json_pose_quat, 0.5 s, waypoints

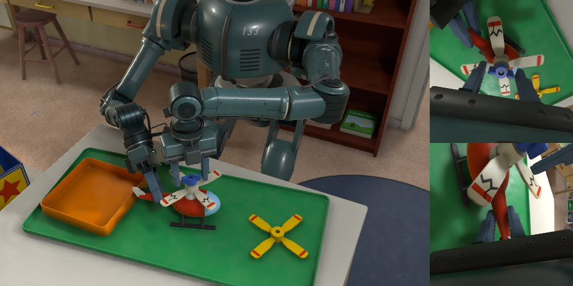R 550 10 59, 46 61 -64, 66 25 71, 23. L 525 85 132, 0 -1 -100, -67 74 -1, 53. Base. Camera 1170 477 848, -69 -35 -64, -43 90 -3
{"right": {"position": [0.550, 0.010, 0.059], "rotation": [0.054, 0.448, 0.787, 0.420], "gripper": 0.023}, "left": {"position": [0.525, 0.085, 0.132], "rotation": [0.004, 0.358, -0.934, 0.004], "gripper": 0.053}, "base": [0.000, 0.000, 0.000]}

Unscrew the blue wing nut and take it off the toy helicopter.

{"right": {"rotation": [0.053, 0.449, 0.787, 0.420], "gripper": 0.018}, "left": {"gripper": 0.039}}
